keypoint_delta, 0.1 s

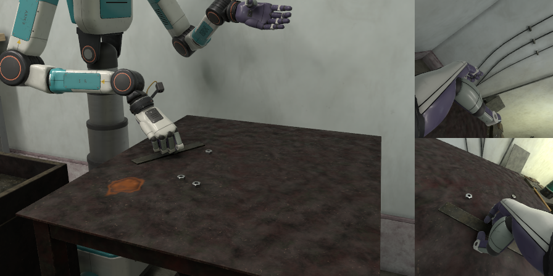R -98 385 1008, 17 97 18, 65 3 -76, 7, tips 18 27 105, 18 65 104, 6 33 77, -8 29 70, -17 31 62. L 172 9 1168, 14 -12 -98, -97 -22 -11, 93, tips 15 10 122, 21 -103 119, 4 -105 123, -13 -106 119, -28 -102 98. Camera 383, 0 32 95, 100 0 0

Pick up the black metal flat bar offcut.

R510500492504500494496499505t501509495i501491496m500500498r500500497l501500500 L500500500
